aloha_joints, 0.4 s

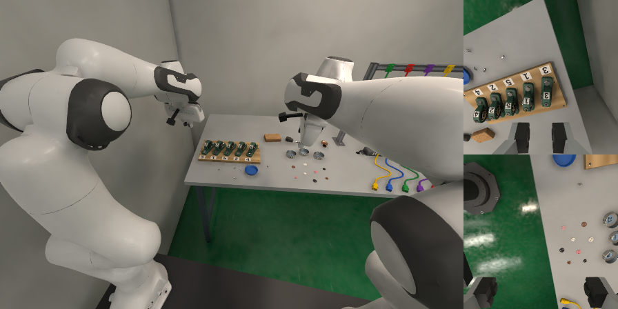R joints -51 -28 65 120 33 69 95, 538 -138 338, 9 12 -99, 99 -7 8, 80. L joints -11 3 8 114 5 61 -21, 634 376 284, 4 -8 -100, 27 96 -7, 20. Camera -80 16 725, 76 15 -64, 19 -98 0
[-0.193, 0.050, 0.143, 1.985, 0.088, 1.073, -0.362, 0.25, -0.894, -0.488, 1.133, 2.101, 0.581, 1.196, 1.653, 1.00]

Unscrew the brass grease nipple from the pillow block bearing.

[-0.179, 0.198, 0.192, 1.862, 0.021, 1.052, -0.997, 0.25, -0.894, -0.488, 1.133, 2.101, 0.581, 1.197, 1.653, 1.00]
